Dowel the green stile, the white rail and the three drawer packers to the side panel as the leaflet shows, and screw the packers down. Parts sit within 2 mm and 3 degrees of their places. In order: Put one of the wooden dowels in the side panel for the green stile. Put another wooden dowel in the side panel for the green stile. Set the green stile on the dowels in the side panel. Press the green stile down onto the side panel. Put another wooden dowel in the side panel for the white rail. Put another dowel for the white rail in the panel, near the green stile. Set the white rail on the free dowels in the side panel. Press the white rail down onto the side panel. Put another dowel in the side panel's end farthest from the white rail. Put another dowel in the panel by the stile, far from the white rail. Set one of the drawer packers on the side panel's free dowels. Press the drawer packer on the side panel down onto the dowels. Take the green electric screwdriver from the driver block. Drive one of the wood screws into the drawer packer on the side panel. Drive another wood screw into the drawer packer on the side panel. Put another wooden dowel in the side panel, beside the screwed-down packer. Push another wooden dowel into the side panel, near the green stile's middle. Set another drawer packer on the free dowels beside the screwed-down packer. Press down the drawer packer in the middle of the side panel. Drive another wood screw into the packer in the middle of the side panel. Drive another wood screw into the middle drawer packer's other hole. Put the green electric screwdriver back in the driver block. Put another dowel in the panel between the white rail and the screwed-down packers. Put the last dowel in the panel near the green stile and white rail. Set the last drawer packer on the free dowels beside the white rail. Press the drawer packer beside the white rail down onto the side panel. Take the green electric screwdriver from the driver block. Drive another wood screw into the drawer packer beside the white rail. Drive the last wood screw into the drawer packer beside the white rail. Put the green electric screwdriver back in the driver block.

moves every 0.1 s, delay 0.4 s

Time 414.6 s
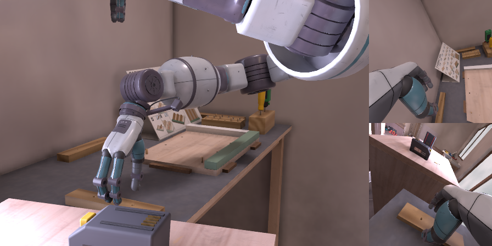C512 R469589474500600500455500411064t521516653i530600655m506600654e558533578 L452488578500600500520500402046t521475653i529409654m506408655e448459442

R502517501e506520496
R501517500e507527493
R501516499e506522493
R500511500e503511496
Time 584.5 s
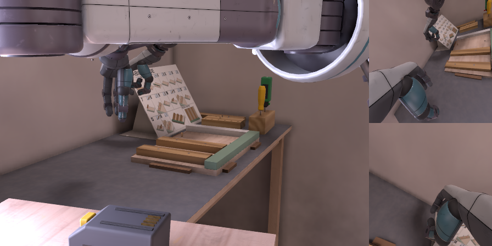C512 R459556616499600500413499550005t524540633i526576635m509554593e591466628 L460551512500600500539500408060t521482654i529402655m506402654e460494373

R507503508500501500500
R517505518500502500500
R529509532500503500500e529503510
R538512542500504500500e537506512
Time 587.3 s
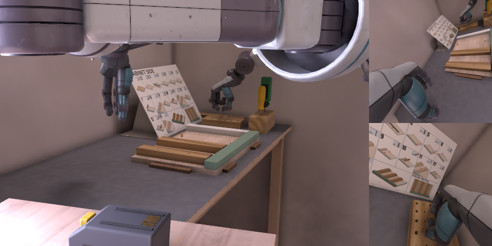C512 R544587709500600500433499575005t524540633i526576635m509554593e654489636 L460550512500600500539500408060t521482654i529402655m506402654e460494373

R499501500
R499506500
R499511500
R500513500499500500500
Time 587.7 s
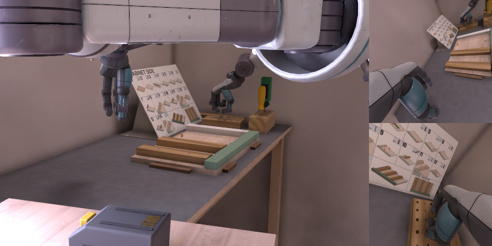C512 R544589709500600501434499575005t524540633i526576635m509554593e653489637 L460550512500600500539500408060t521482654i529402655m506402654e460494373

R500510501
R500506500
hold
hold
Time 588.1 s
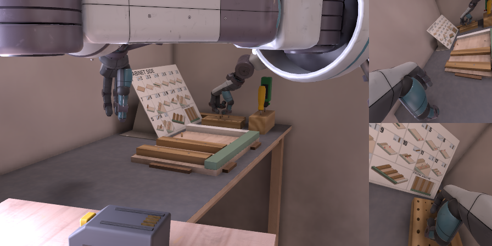C512 R543591709500600501434499575005t524540633i526576635m509554593e652490637 L460551512500600500539500408060t521482654i529402655m506402654e460494373

hold
R500500500501500500500t500502500i500498500
R500499500t500505500i500495500
hold
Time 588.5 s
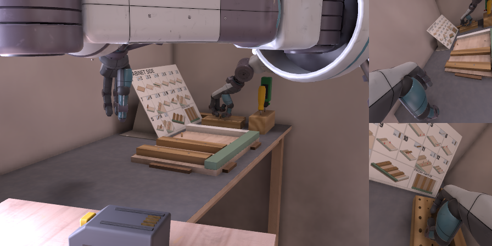C512 R543594709500600500434500575005t524540633i526576635m509554593e652492637 L460550512500600500539500408060t521482654i529402655m506402654e460494373

Rt500504500i501495500
Rt500503500i501495500
Rt500503500i501495500
Rt500503500i500495500
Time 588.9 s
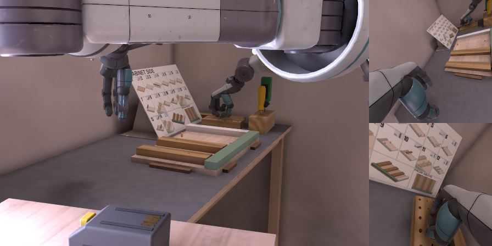C512 R543594709500600501434499575002t524542633i527574635m509554593e652492637 L460551512500600500539500408060t521482654i529402655m506402654e460494373

Rt500499500i500499500
R500501500t500502498i500498498m500500498
Rt501503498i501497498m500499496
Rt501504498
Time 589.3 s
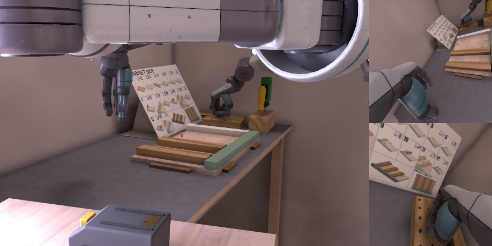C512 R543594709500600501434499575000t524546633i528568636m509554593e652492637 L460550512500600500539500408060t521482654i529402655m506402654e460494373

Ri501496498m500500496
Rm500500496
Rm500500496
Rm500500496
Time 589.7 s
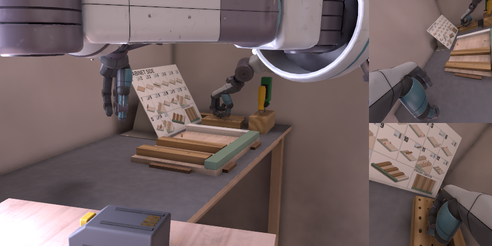C512 R543594709500600501434499575000t524546633i527568635m509554591e652492637 L460551512500600500539500408060t521482654i529402655m506402654e460494373

hold
Rm500501497
R500501500
hold
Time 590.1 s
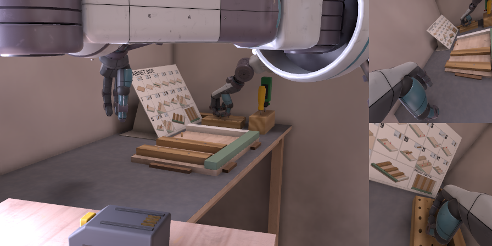C512 R543594709500600501434499575000t524546633i528568636m509553586e652492637 L460551512500600500539500408060t521482654i529402655m506402654e460494373

Rm500501499
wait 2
R500498500
R500495500
R499490500
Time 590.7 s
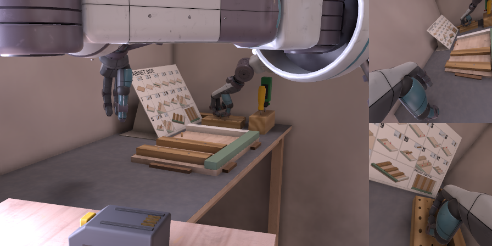C512 R543594709500600501434499575000t524546633i528568636m509555582e652492637 L460550512500600500539500408060t521482654i529402655m506402654e460494373

R500486500
R500482500e503489499
R500477500e504489499
R499470498500499500500e508489498
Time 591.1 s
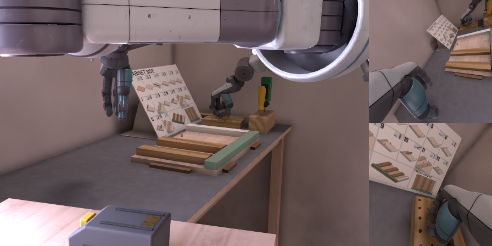C512 R543593709500600501434499575000t524546633i528568636m509555581e652491637 L460551512500600500539500408060t521482654i529402655m506402654e460494373

R500469491500495499500e512490497
R500478472499485499500e520495495
R500489453499475500500e527499493
R501500443499470500500e527505493
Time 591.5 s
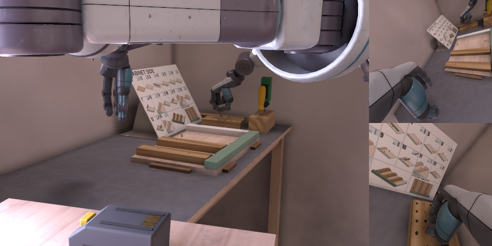C512 R543586709500600501434499575000t524546633i528568636m509555581e654488636 L460550512500600500539500408060t521482654i529402655m506402654e460494373

R500503441499469500500e522507494
R500505440499468500500e517506495
R499505440499468501500
R499505440498468500500
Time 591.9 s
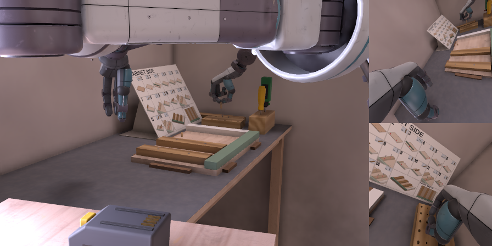C512 R543577699500600501420499561000t524546633i528568636m509555581e662486634 L460551512500600500539500408060t521482654i529402655m506402654e460494373

R500506440498468500500
R500505440498468500500
R500505440498468500500e498505501
R499505440498468500500e492503503
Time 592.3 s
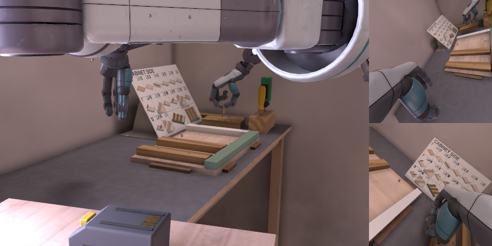C512 R543578674500600503402499520000t524546633i528568636m509555581e670488632 L460550512500600500539500408060t521482654i529402655m506402654e460494373

R499505440499468499500
R500505440499468499500
R500506443498470499500
R500512456498476499500e482504506
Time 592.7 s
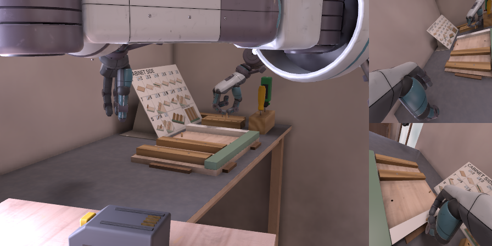C512 R543580650500600502403500475000t524546633i528568636m509555581e672491631 L460550512500600500539500408060t521482654i529402655m506402654e460494373

R500517470498484499500
R500517485499492500500
R500514494499497500500
R500508499
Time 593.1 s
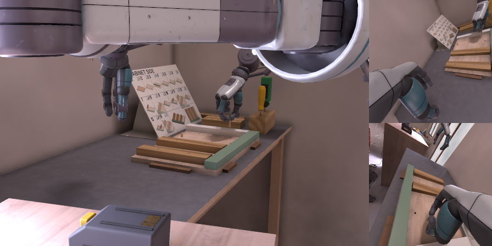C512 R543582625499600502423501436000t524546633i528568636m509555581e668493633 L460550512500600500539500408060t521482654i529402655m506402654e460494373

hold
hold
hold
R501505499
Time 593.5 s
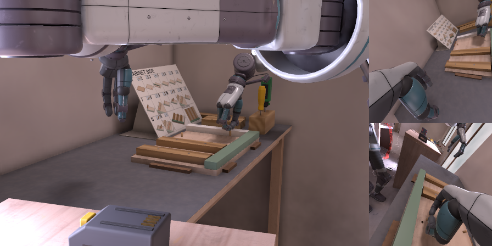C512 R543588617499600501434501425000t524546633i528568636m509555581e663495634 L460551512500600500539500408060t521482654i529402655m506402654e460494373

R501510499
R501513500500499500500
R500511500
R500508500
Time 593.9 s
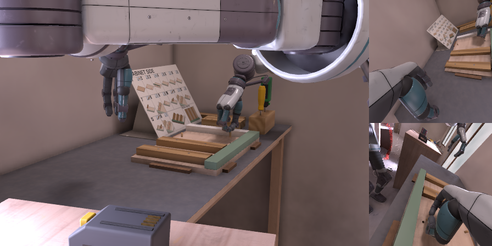C512 R543589617500600501434500425000t524546633i528568636m509555581e663496635 L460550512500600500539500408060t521482654i529402655m506402654e460494373

R499505500
R500503500
R500503499
hold
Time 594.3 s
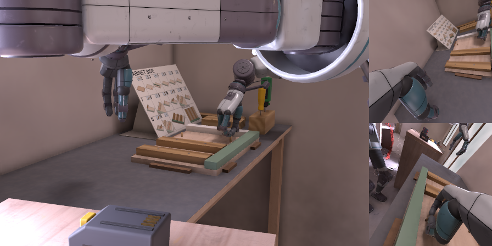C512 R544594617500600501435500424000t524546633i528568636m509555581e662497635 L460551512500600500539500408060t521482654i529402655m506402654e460494373

hold
hold
R500504500t501508497i501492496m500500501
R500507500t502515493i503486491e496498501
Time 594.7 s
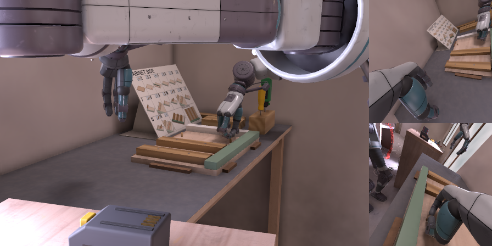C512 R544595617500600501434500424000t524545633i528567635m509555581e661498635 L460550512500600500539500408060t521482654i529402655m506402654e460494373

R500511500t503520490i504482488m500500499e496500501
R499513500
R499514500m500500498
R500514500t503521489m500500498
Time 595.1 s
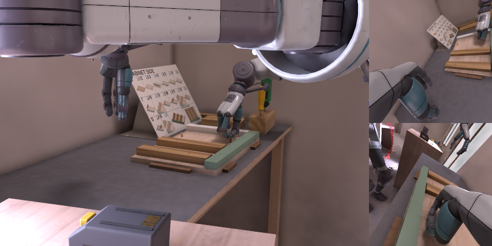C512 R544595617500600501435500424000t524546633i528567635m509555582e661498635 L460550512500600500539500408060t521482654i529402655m506402654e460494373

R500513500
hold
hold
R500509500t502511495i502491495
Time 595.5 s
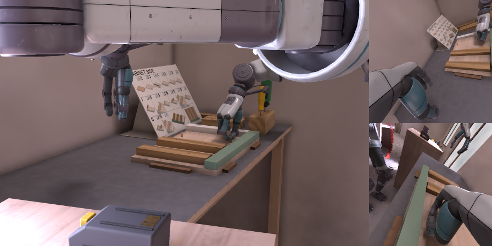C512 R543597617499600501435500424000t524545633i528567634m509555580e660498635 L460550512500600500539500408060t521482654i529402655m506402654e460494373

R500506500t500500501i500499500
R500504500t500499500i500501500
R501501500t500499500
R501497500t500499500
R500494500i500502500
R500492500t500495500i499506500m500500501
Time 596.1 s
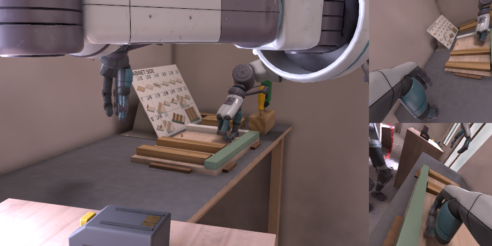C512 R543598617500600501435500424000t524544633i528566634m509555579e660499635 L460551512500600500539500408060t521482654i529402655m506402654e460494373

R500489500i499508501m500499507
R500482500t501498500m500500507
R499478500m500500507e504490499
R500484500m500500507
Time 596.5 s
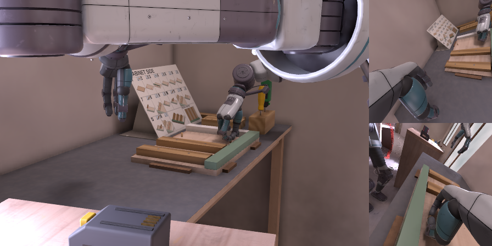C512 R544597617500600501435500424000t524543633i528568634m509555579e661499635 L460550512500600500539500408060t521482654i529402655m506402654e460494373

Ri500501500m500499506
hold
Rm500500502
hold
